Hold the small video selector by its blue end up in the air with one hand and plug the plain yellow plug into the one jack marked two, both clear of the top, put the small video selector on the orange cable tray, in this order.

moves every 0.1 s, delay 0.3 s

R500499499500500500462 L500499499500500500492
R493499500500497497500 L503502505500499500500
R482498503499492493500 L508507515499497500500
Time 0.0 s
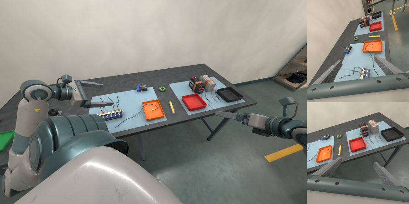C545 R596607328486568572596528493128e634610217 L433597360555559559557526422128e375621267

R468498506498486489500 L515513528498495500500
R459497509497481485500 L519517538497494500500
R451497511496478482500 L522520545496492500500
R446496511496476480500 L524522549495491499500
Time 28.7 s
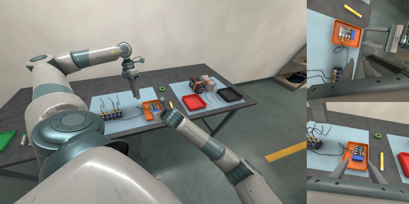C546 R507635359479569569596500528072e586619267 L474610365517593467556463426032e386554351

hold
hold
R500498498
hold
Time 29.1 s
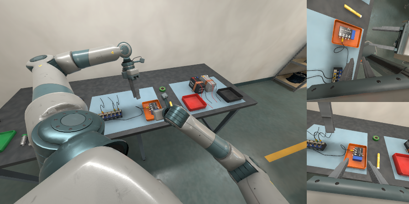C546 R508625354480569569596500528072e588616268 L474610365517593467556463426032e386554351

hold
hold
hold
hold
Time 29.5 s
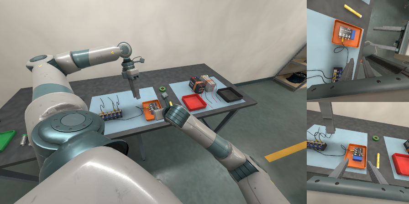C546 R508625354480569569596500528072e588615268 L474610365517593467556463426032e386554351

hold
hold
hold
hold
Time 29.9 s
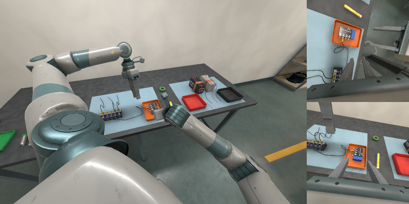C546 R508625354480569569596500528072e588615269 L474610365517593467556463426032e386554351

done
